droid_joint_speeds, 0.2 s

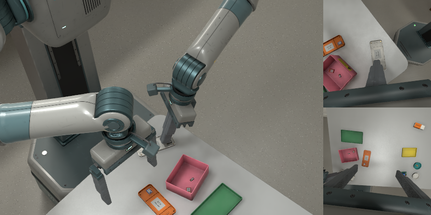R joints 106 41 -93 87 -78 98 -133, 660 -274 221, 0 0 -100, 0 -100 0, 128. L joints 98 17 -111 102 105 -55 145, 531 -53 27, -12 -29 -95, -92 39 0, 0. Torso joints 621. Camera 1216 -604 1278, -48 39 -78, 69 73 -6

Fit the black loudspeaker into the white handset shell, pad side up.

[0.00, 0.00, 0.00, 0.00, 0.00, 0.00, 0.00, 0.00, 0.00, 0.00, 0.01, -0.01, 0.01, -0.02, -0.01, 1.00, 0.000]
